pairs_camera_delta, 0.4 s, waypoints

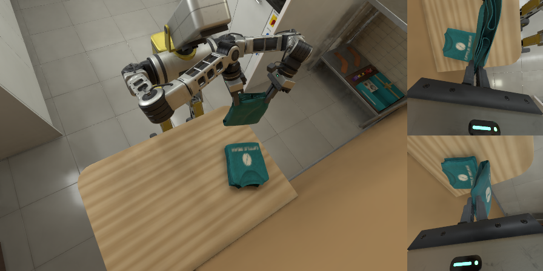R 130 -137 800, 24 63 74, -18 -72 67, 7. L 261 -151 823, -36 68 64, -18 -72 67, 7. Base. Camera 1768, 12 -41 -91

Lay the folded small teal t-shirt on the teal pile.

R: position x=+2 y=+3 z=+0 rotation rx=+0.2 ry=+0.0 rz=+0.2 grip=-1 | L: position x=+1 y=+4 z=+0 rotation rx=+0.2 ry=+0.0 rz=+0.2 grip=-1 | base forward=+63 left=+0 turn_left=+0.1
